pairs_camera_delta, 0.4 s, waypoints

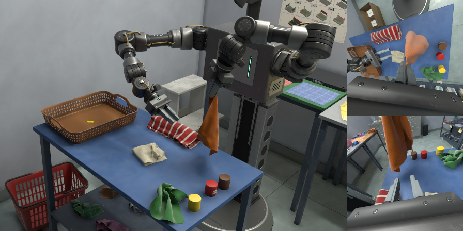R 1 18 1666, 70 68 -24, -59 34 -74, 28. L 145 -84 1492, -29 73 62, 32 68 -66, 2. Base. Camera 947, 7 -88 -47

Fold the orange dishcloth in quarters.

R: position x=+4 y=+11 z=-6 rotation rx=-0.1 ry=-2.4 rz=-1.5 | L: position x=+0 y=+1 z=+0 rotation rx=-2.9 ry=+7.2 rz=+5.9 grip=-2 | base forward=+0 left=+0 turn_left=+0.0
